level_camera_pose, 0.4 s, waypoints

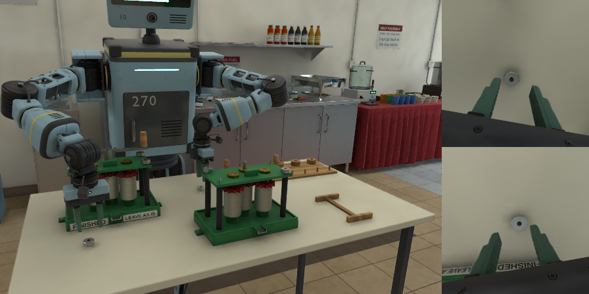R -361 479 893, 0 100 1, -86 1 -50, 45. L -66 479 1297, 0 100 0, 46 0 -89, 45. Base. Camera 540, 0 27 96, 100 -1 0
R410620473500600501414501450045 L484620574500600500546500411045 B500500500

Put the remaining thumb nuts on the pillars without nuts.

R408630472501600500418501443045 L482630575500600500558500419045
